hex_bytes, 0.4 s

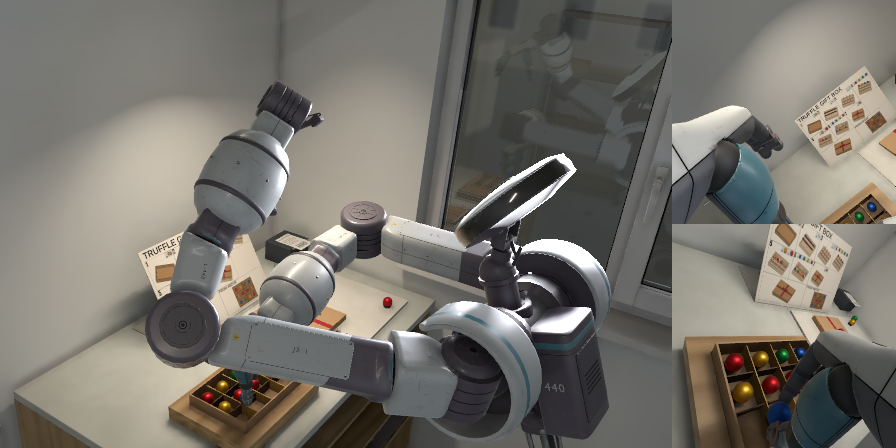R -134 993 1191, 5 100 -1, -20 2 98, 13, tips 22 34 154, 23 80 155, 9 55 83. L -150 535 1264, 0 100 0, 77 0 -63, 119, tips 21 14 152, 30 -130 154, 6 -130 154. Base. Camera 1971, 3 42 91, 100 -7 0

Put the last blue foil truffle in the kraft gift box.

83579882D800800800FFF800800800800800800800800800800800800800800800000800800800800800800800800800800800800
